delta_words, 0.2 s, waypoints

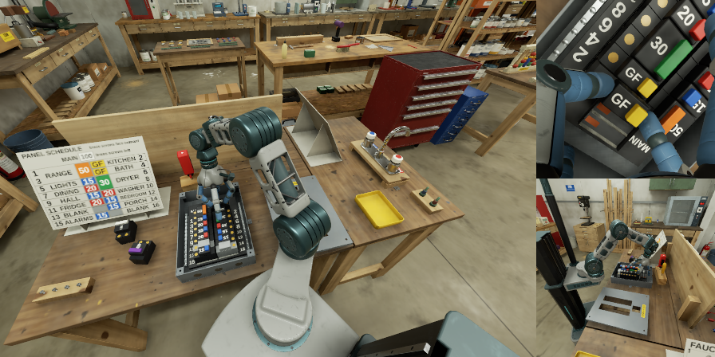R -200 644 497, 7 95 -29, -97 -1 -26, 38, tips 0 -27 155, 97 0 156, 0 30 157, -98 0 156. Base. Head -43 46. Camera 750, 0 72 70, 100 0 0

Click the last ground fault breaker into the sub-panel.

R down 17 tipaway 0 close 15t500514493i500500500m500472485r500500500 B500500500 E500500
